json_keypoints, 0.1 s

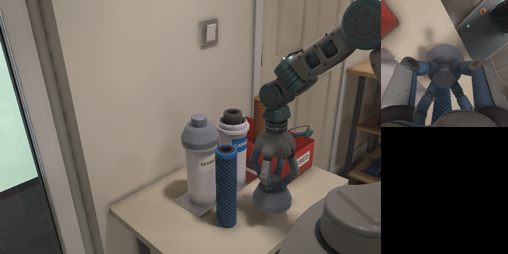R 322 -220 131, -1 0 -100, -1 100 0, 38, tips 0 -28 156, 28 0 156, 0 29 156, -29 0 157. Camera 6 592 716, 53 -73 -43, -82 -57 -5
{"arm": {"points": [322.7, -220.6, 250.7, 322.1, -249.5, 130.7, 321.6, -191.5, 130.7], "thumb": [0.0, -28.4, 155.9], "index": [28.3, 0.0, 156.5], "middle": [0.0, 28.7, 156.3], "ring": [-28.7, 0.0, 156.5]}}

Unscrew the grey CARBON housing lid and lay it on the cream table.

{"arm": {"points": [317.6, -218.5, 211.6, 315.5, -240.0, 91.6, 318.2, -196.8, 91.6], "thumb": [0.0, -5.6, 144.6], "index": [-8.4, 0.0, 134.7], "middle": [0.0, -7.0, 134.7], "ring": [8.1, 0.0, 133.9]}}
